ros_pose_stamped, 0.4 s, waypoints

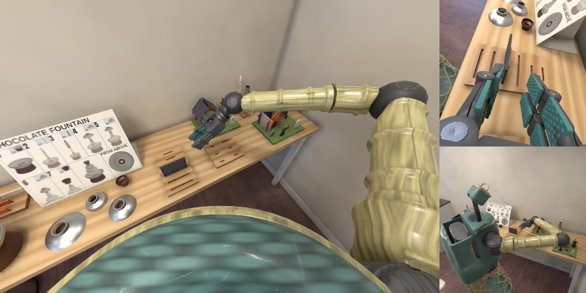R 582 94 164, -28 70 -66, 93 37 0, 36. Base. Head -1 51. Camera 126 -2 695, 63 -1 -78, -2 -100 0
pose: {position: {x: 0.5821, y: 0.0936, z: 0.1643}, orientation: {x: -0.512, y: -0.754, z: -0.230, w: 0.342}}
gripper: {position: 0.0360}
base: {forward: 0.0000, left: 0.0000, turn_left: 0.000}
head: {pan: -0.016, tilt: 0.895}

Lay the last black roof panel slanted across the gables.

pose: {position: {x: 0.5513, y: 0.1396, z: 0.1397}, orientation: {x: -0.459, y: -0.765, z: -0.231, w: 0.389}}
